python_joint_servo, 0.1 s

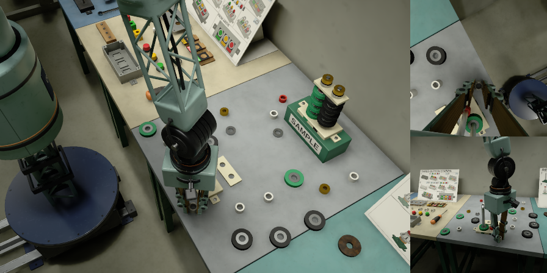R joints 61 52 116 1 12 -116, 358 -597 29, 0 0 -100, -81 59 0, 24. Torso joints 226. Camera 159 -1014 970, 29 52 -81, 87 -49 0
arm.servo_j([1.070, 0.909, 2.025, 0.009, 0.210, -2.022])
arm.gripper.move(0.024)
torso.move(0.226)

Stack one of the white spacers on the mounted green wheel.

arm.servo_j([1.064, 0.854, 2.037, -0.022, 0.248, -2.013])
arm.gripper.move(0.016)
